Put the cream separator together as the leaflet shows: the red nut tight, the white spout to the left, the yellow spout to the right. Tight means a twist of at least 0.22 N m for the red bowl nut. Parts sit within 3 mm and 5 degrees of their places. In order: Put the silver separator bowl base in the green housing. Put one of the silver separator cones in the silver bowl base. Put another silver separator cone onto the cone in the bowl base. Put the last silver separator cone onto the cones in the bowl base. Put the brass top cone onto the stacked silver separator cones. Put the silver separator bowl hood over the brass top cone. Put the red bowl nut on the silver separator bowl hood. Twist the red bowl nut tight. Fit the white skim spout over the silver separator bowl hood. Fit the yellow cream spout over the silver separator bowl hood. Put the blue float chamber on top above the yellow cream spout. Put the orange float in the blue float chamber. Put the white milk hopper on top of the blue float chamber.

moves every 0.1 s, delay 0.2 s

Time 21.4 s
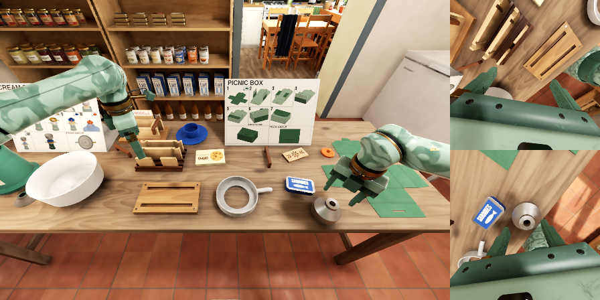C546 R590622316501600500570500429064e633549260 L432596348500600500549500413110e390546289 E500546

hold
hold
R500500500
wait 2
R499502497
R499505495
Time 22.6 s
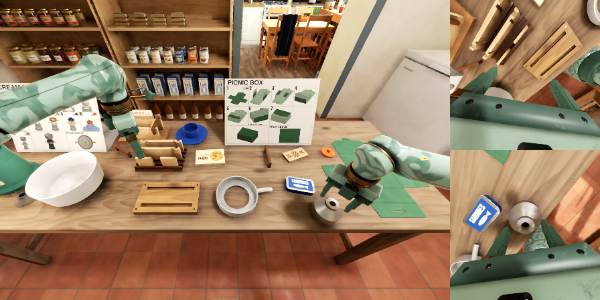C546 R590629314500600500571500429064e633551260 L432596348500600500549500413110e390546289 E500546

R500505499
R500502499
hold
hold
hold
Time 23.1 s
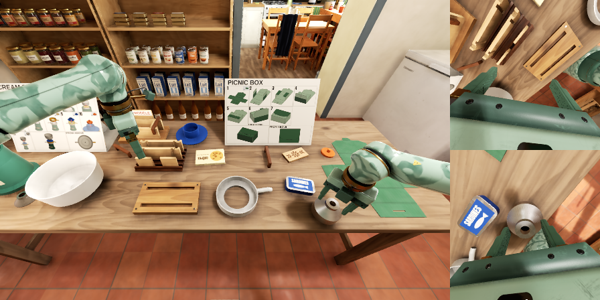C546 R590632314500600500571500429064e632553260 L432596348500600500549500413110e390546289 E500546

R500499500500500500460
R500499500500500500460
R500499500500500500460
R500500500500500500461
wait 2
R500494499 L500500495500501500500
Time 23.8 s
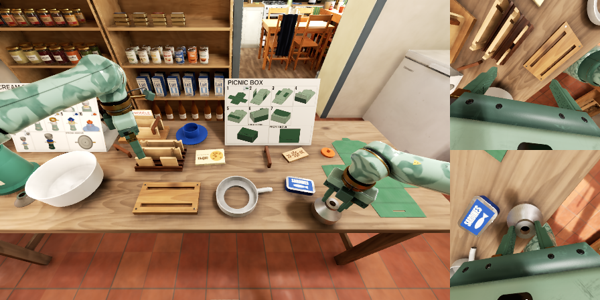C546 R590632314500600500571500429039e632553261 L432596348500600500549500413110e390546289 E500546

R500484499 L500500486500504500500
R498471501 L500499475500506500500
R494459503500499500500 L500499466500508500500
R489452507500498500500 L499499465500508500500
R484450510500497500500 L499500472499507500500
R478450514500497500500 L500500482499505500500
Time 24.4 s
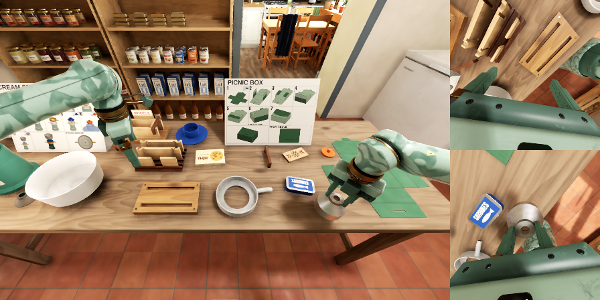C546 R589621315500600500571500430039e633549260 L432596338500600500542500409110e385546284 E500546

R475450516500497500500 L500500492
R475453516500497500500e485480526
R477457515 L500499499
R480465513500498500500
R484474510
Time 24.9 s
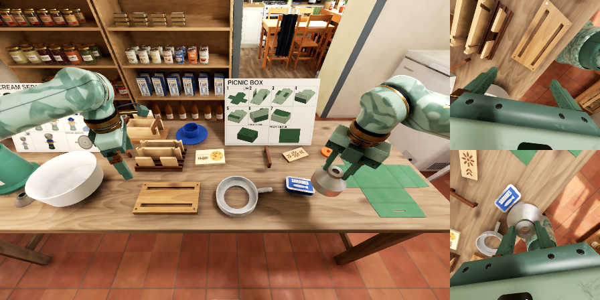C546 R578596322500600500574500433039e628541270 L432596330500600500535500406110e381546279 E500546

R490484506
R496492502
hold
hold
hold
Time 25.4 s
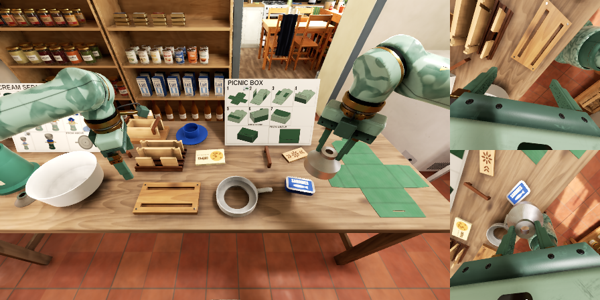C546 R571584326500600500576500435039e623536277 L432596330500600500535500406110e381546279 E500546

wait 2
B501503499
B502507499
B503513500
B505518501
B507523500
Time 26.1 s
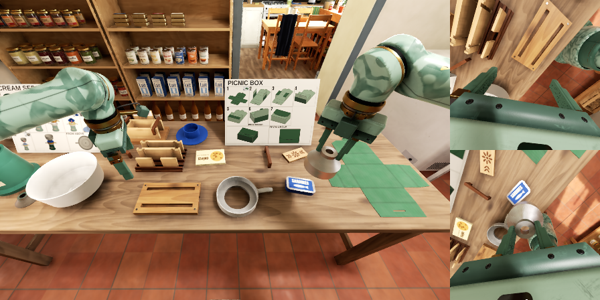C546 R571584326499600500576501434039e623536277 L432596330499600500535500406110e380546280 E500546

B508528500
B509534500
B510539500
B512543501
B513547501
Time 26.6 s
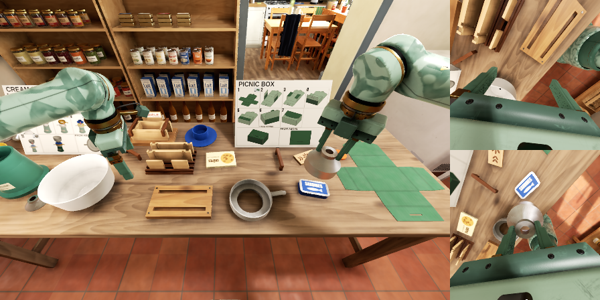C546 R571584326499600500576501435039e621536277 L432596330499600500535500406110e378546280 E500546

B514551500
B515555500
B516559501
B517562501
B518565500
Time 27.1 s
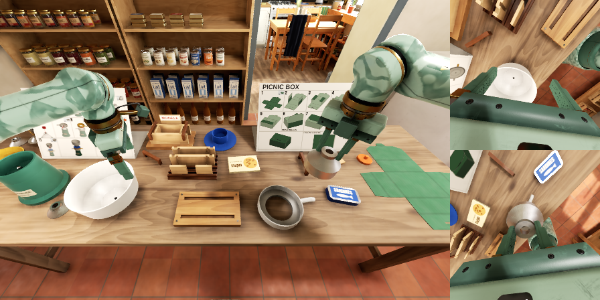C546 R571584326499600500576501435039e623536277 L432596330499600500535500406110e381546280 E500546

B518567500
B519570500
B519571501
B519572501
B520574501
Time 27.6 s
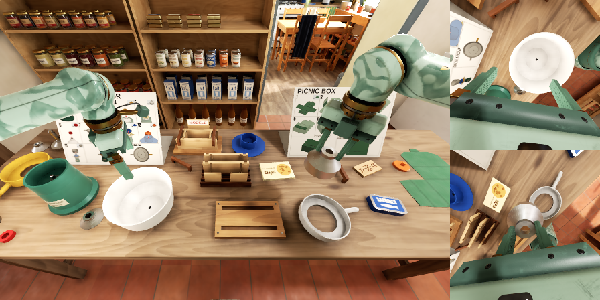C546 R571584326499600500576501435039e623536277 L432596330499600500535500406110e381546280 E500546

B521574500
B521574500
L500500500 B520574501
B520574501
B519572501
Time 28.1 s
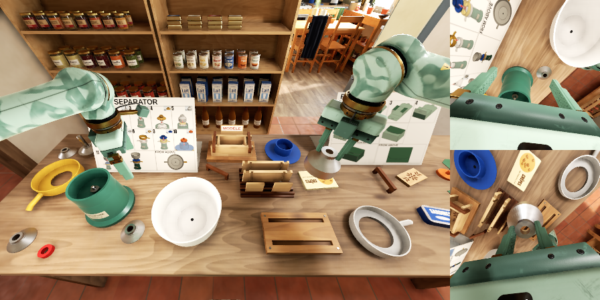C546 R571584326500600500576500434039e620536278 L432596330500600500535500406110e377546281 E500546

B519571500
B519569500
B518566501
B518564501
B517561501
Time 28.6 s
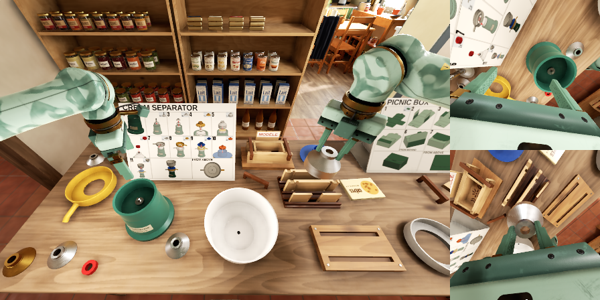C546 R571584326500600500576500434039e620536278 L432596330500600500535500406110e378546280 E500546

B515557500
B514553500
B514550500
B513546501
B511542501
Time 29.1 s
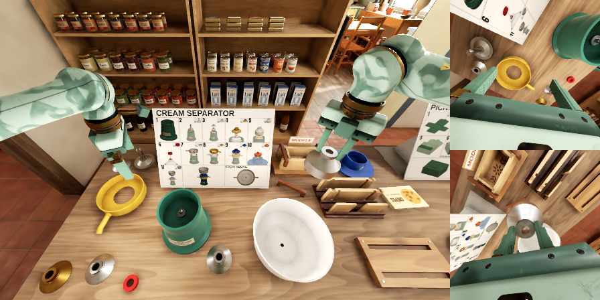C546 R571584326500600500576500434039e623536277 L432596330500600500535500406110e381546280 E500546

B510537500
B509531500
B507527500
B506522500
B504516500
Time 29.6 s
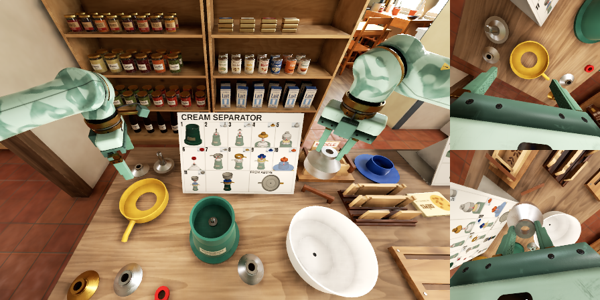C546 R571584326500600500576500434039e624536277 L432596330500600500535500406110e381546280 E500546

B503510500
B502505500
hold
hold
hold
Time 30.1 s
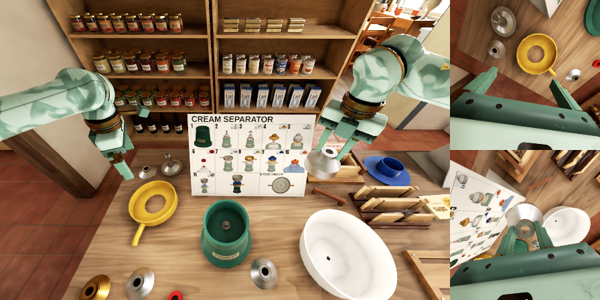C546 R571584326500600500576500434039e623536277 L432596330500600500535500406110e381546280 E500546

L504502509500499500460
L509505520500498500460
L515510532500496500460
L519514540501495500500
L521520545501494500500
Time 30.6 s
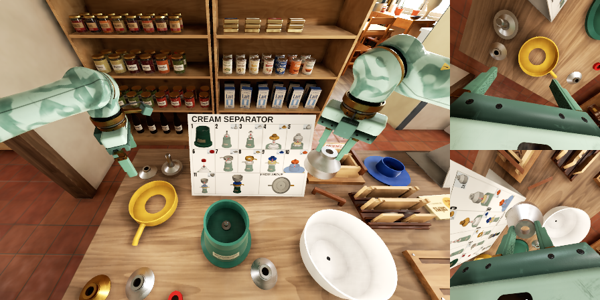C546 R571584326500600500576500434039e623536277 L434597334500600499537500407110e384546283 E500546

L521525547501494500470
L518529539502494500500
L514531529502495500500
L507527516
L503522506
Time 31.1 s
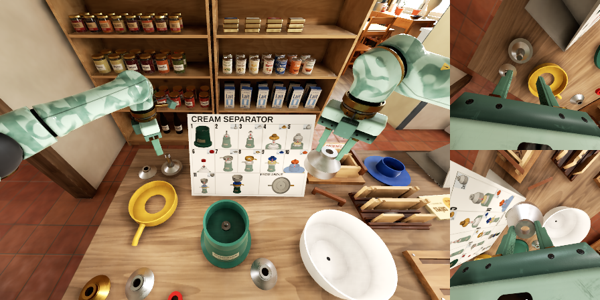C546 R571584326500600500576500434039e623536277 L443607355500600498545499411050e403553297 E500546

L500515501501499500500
L500507500
L500503499
hold
hold
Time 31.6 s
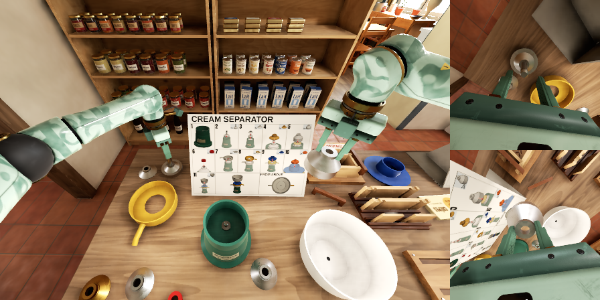C546 R571584326499600500576500435039e623536277 L446619361500600499549499413050e409558299 E500546

hold
hold
L499503501
L498508501
L499515501
L499519500501500500500
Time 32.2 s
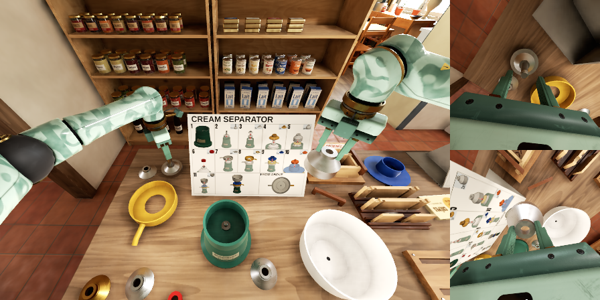C546 R571584326499600500576500434039e623536277 L446620361500600500549500413050e409559299 E500546

L499520500
L500518500
L500514499
L500508499
L500503500
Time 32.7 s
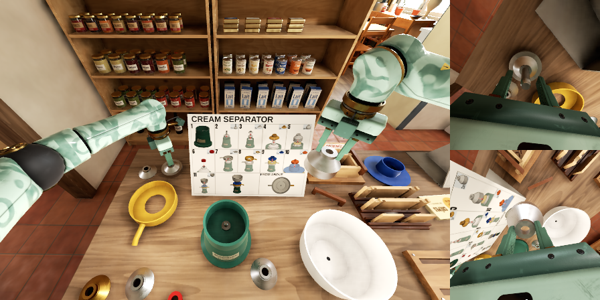C546 R571584326499600500576500434039e623536277 L445630361500600500549500413050e412564298 E500546

hold
L500500499
hold
L500500499500500500460
L500499500500500500460
L500499500500500500460
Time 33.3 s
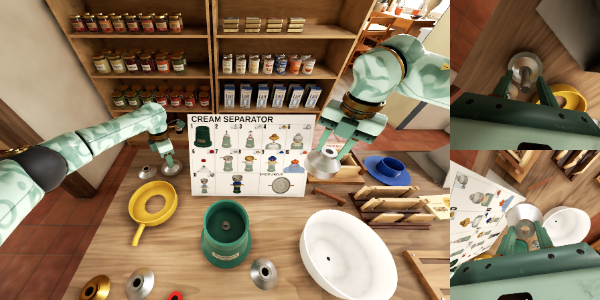C546 R571584326499600500576500434039e623536277 L445632361500600500549500413050e412565298 E500546

L500499500500500500480
L500497499
L500487499
L500473498500501500500
L502460489500507500500
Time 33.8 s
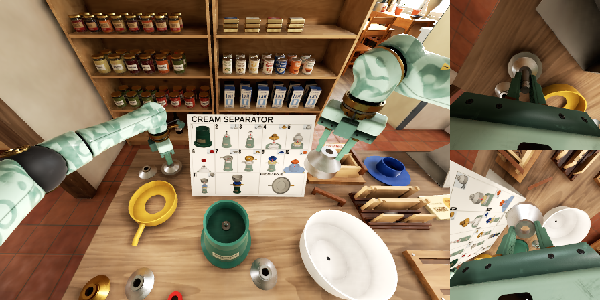C546 R571584326499600500576500434039e623536277 L445632361500600500549500413018e412565298 E500546

L504453477500514500500
L508454462500519500500
L511458451500522500500
L515463445499524500500
L519466444499524500500
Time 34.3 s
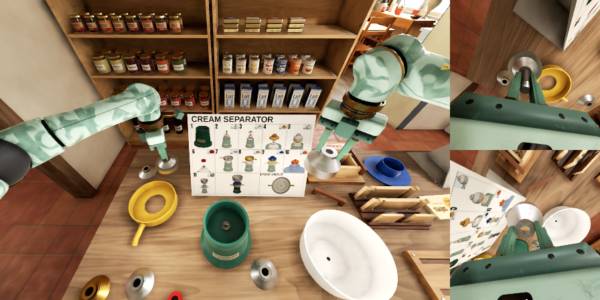C546 R571584326499600500576500435039e623536277 L448611350499600501529501404018e402556295 E500546

L524470444499524500500
L529472445499524500500
L535474448499524500500
L541476451499524500500
L546479455499524500500
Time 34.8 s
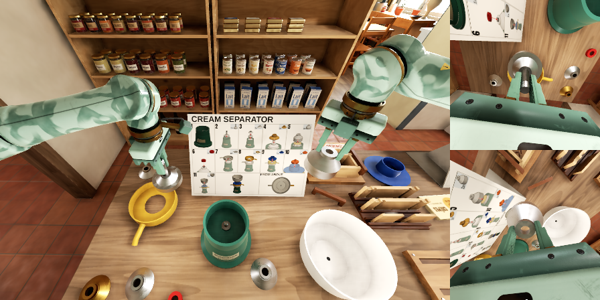C546 R571584326499600500576500434039e623536277 L460595321499600501487501401018e394548291 E500546

L551481458499524500500
L556484462500525499500
L557488468500524499500
L554494473500522500500
L547501479500519500500e552505512
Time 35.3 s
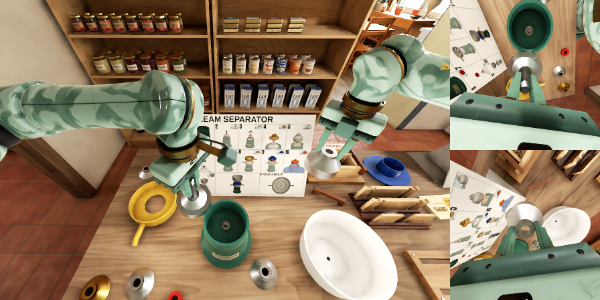C546 R571584326500600500576500434039e623536277 L485586300499600501446500416018e411539302 E500546

L531510486500512499500
L515515493
L504512497
L501507499
hold
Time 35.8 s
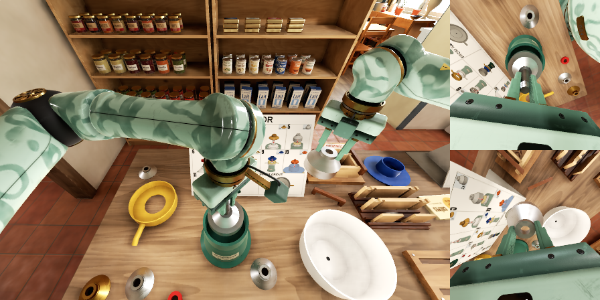C546 R571584326499600500576500434039e623536277 L502591292500600501428500430018e432542307 E500546

hold
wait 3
L500499499
L499500499
L499501499
L499502499
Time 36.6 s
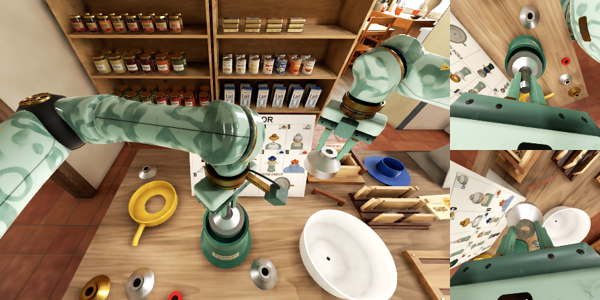C546 R571584326499600500576500434039e623536277 L502592292500600501429500430018e432544307 E500546

L499504499
L499505499
L500504499
L500504499
L500504500
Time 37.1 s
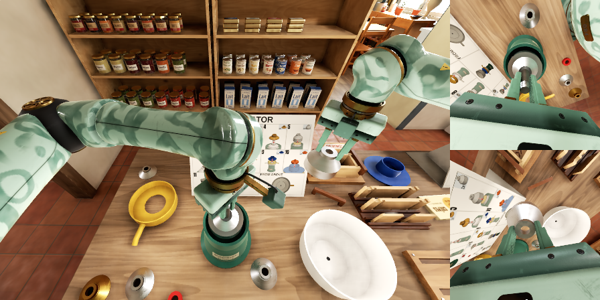C546 R571584326499600500576500434039e623536277 L502595292500600501429500430018e432546307 E500546

L500504500
L500504499
L500504498
L500504499
L500504500
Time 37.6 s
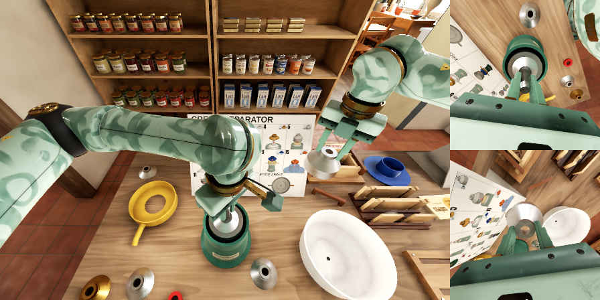C546 R571584326499600500576500434039e623536277 L502598292500600501429500430018e432549307 E500546

L500505499
L499505499
L499504499
L500504499
L500504499
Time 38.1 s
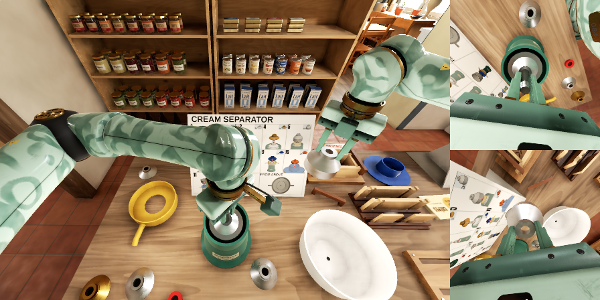C546 R571584326499600500576500434039e623536277 L502601292500600501428500430018e432551306 E500546

hold
hold
L500500499500500500538
hold
hold
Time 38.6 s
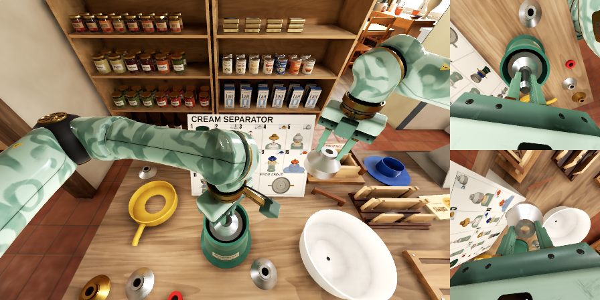C546 R571584326499600500576500434039e623536277 L502603292500600501428500430018e431553306 E500546

hold
L499498500
L499488500e500493501
L499476501e500483502
L493467505500497500500e493473502
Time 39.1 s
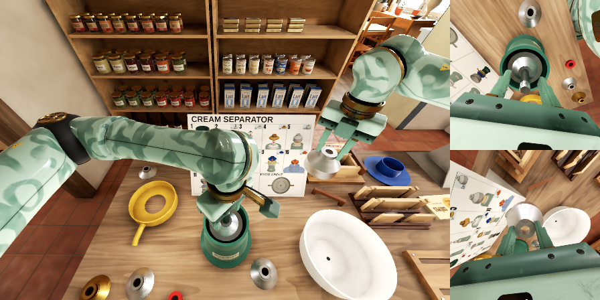C546 R571584326499600500576500434039e623536277 L502602292500600501428500430056e431553306 E500546

L483466512500493500500e482471499
L468481525499485500500e465484494
L456500535499477500500e453499488
L449513540500473501500e451509484
L448517540500473501500
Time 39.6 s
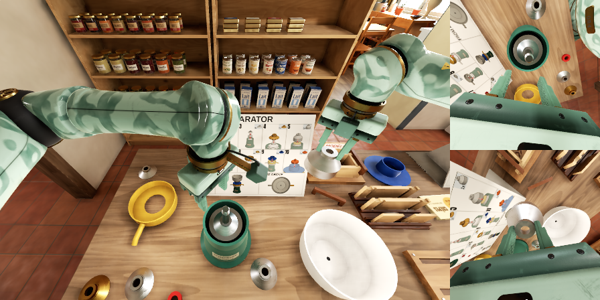C546 R571584326499600500576501434039e623536277 L492589300500600500440500420056e423542306 E500546

L450519539500474501500
L451520539500474501500
L451522539501473501500
L450524538501473500500
L451525538501474500500
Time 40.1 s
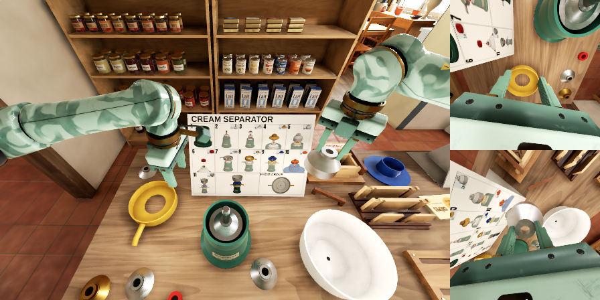C546 R571584326499600500576501434039e623536277 L469597319500600499480499402056e401547296 E500546

L452525538501474501500
L452527538501474501500
L453528537501474501500
L454530536501474500500
L456532535501474500500
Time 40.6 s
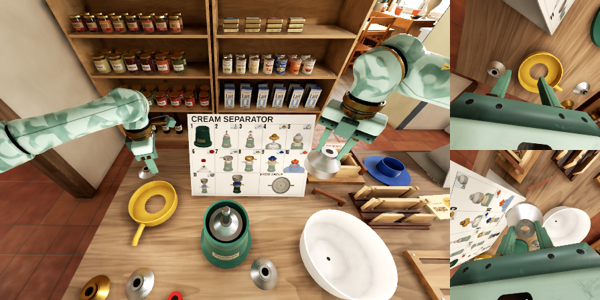C546 R571584326499600500576501434039e623536277 L444610339500600499528499404056e392554289 E500546

L461532531501476501500
L469531525501480501500
L481528515501488501500
L492524506501495501500
L498515502
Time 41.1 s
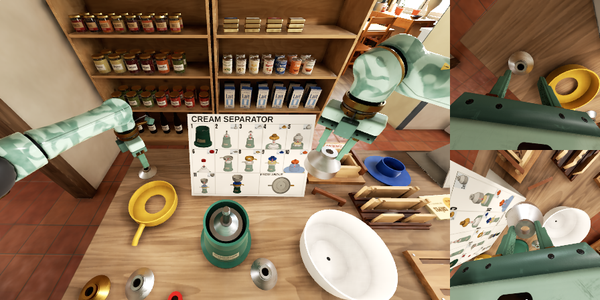C546 R571584326499600500576500434039e623536277 L421628357500600499568499427056e396560290 E500546

L500508501
L501503500501500500500
hold
hold
hold
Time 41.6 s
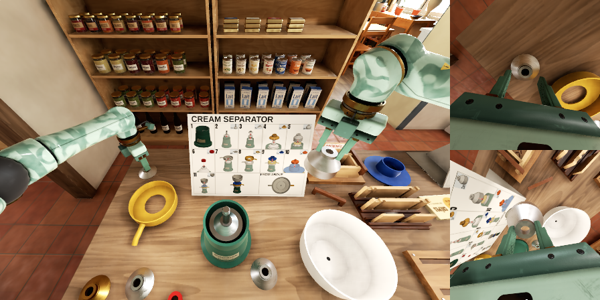C546 R571584326499600500576500434039e623536277 L420634358500600500570500428056e399564291 E500546

L501502499
L501506499
L501510499
L500512499
L500513500
L500512500
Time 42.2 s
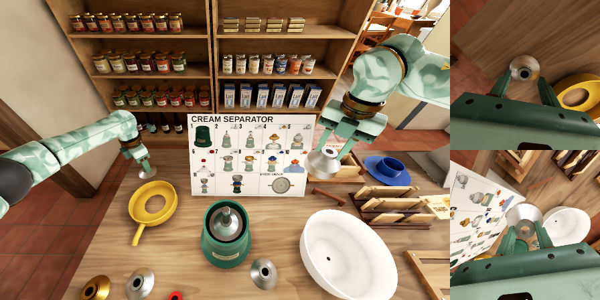C546 R571584326499600500576500434039e623536277 L420637358500600500570500428056e399565291 E500546

L500509499
L500505499
hold
L500500500
hold
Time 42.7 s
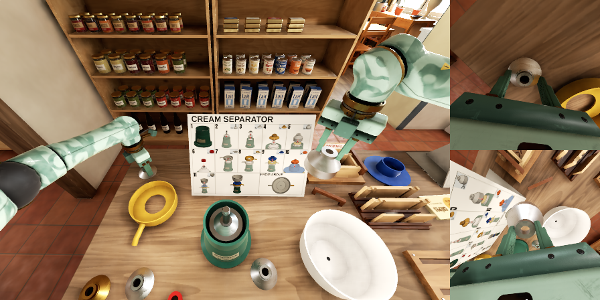C546 R571584326499600500576500434039e623536277 L420642358500600500570500428056e401568291 E500546

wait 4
L499499500
hold
hold
hold
L500499499500500500460
L500499499500500500460
L500499499501500500460
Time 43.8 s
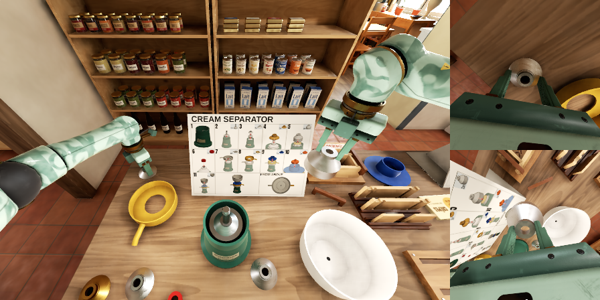C546 R571584326499600500576500434039e623536277 L420642359500600500570500428056e401568291 E500546

L500504499500500500490
L500497499500500500490
L500487499500500500490
L503473497
L508463491
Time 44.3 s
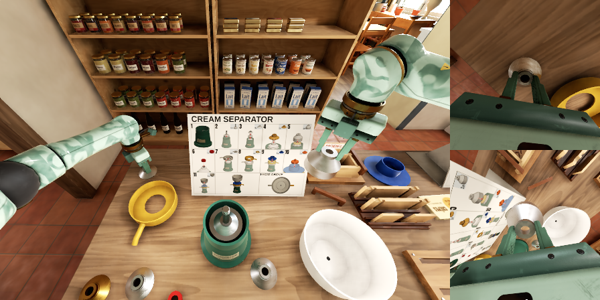C546 R571584326499600500576501434039e623536277 L420641359500600500570500428029e400568291 E500546

L515461484
L521465478
L521472478
L518480481
L512488487
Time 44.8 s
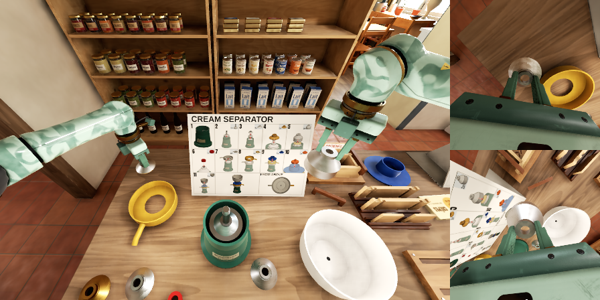C546 R571584326499600500576500434039e623536277 L426624353500600501570501428029e393560288 E500546

L506495493
hold
hold
hold
B497500500
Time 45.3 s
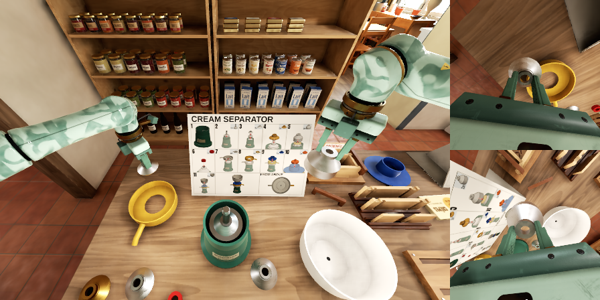C546 R571584326499600500576500434039e623536277 L431619347500600500570500428029e391557287 E500546

B487500500
B474500499
B461499498
L500497497 B450499498
B442499498
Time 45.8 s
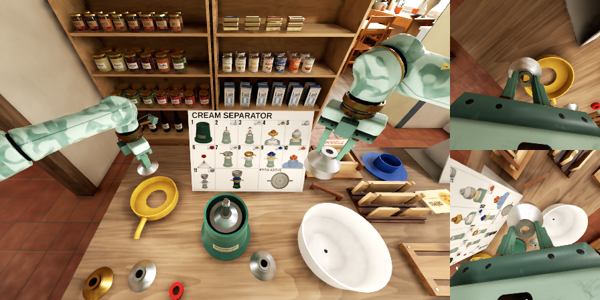C546 R571584326499600500576500435039e623536278 L431619347500600500570500428029e391557288 E500546

B437499498
B436498498
B439498498
B445499498
B454499499
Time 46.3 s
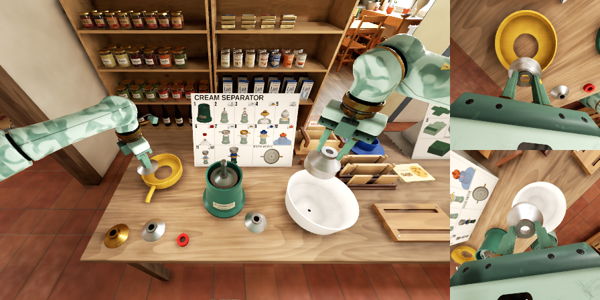C546 R571584326500600500576500434039e623536280 L431619347500600500570500428029e391557291 E500546

B466499499
B481500499
hold
hold
hold
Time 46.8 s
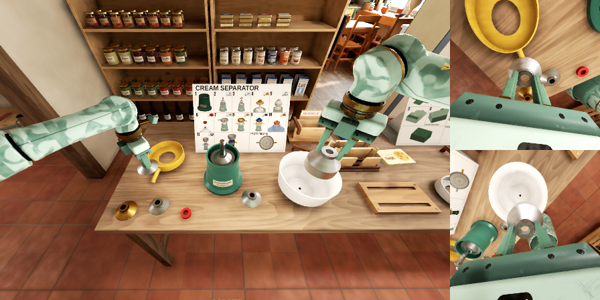C546 R571584327499600501576501434039e623536278 L431618347500600501570501428029e390558288 E500546

hold
hold
hold
hold
hold
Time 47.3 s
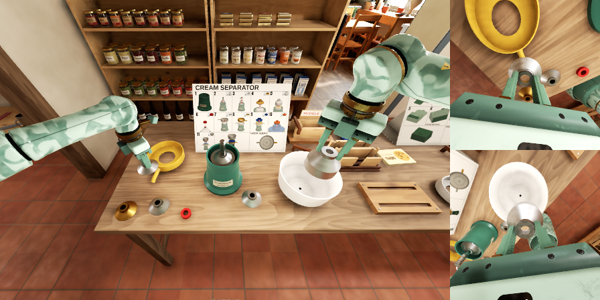C546 R571584326499600500576501434039e623536277 L431619347500600500570500428029e391557288 E500546

hold
L509492499500502500500
L520483500500504500500
L532474501500506500500
L540468501500509500500
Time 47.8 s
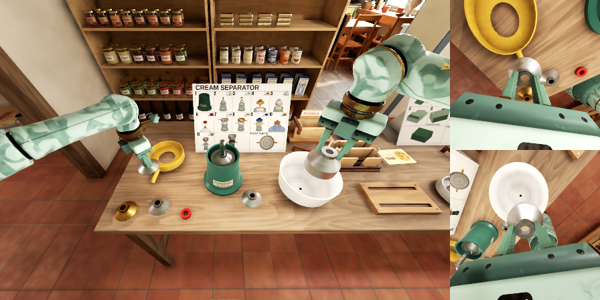C546 R571584326500600500576500434039e623536277 L434617347500600500568500427029e391557288 E500546

L548464500500511500500
L551462500500511500500
L553462501500511500500
L554462501500512500500
L555464501500512500500
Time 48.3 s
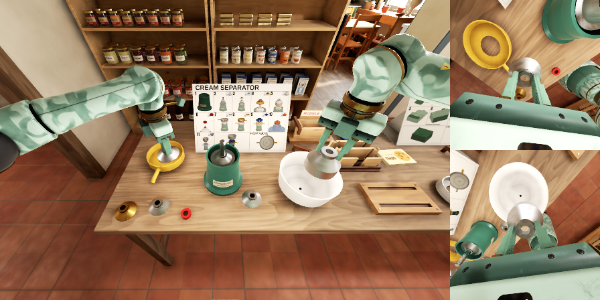C546 R571584326500600500576500434039e623536277 L456599347500600500555501416029e402549297 E500546

L555466501500512500500
L558470500500512499500
L558476500500511499500
L550494500500510499500
L538511500501508500500
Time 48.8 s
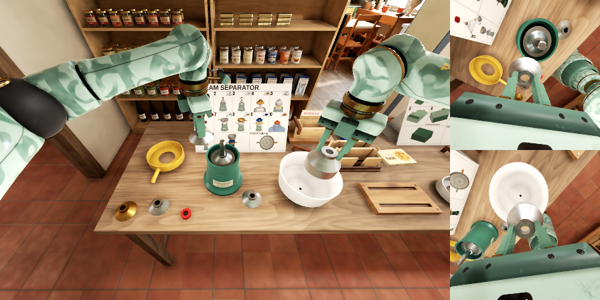C546 R571584326500600500576500434039e623536277 L483583348500600500537500407029e425537306 E500546

L520522500501505500500
L506522500
L500516500
L499509500
hold
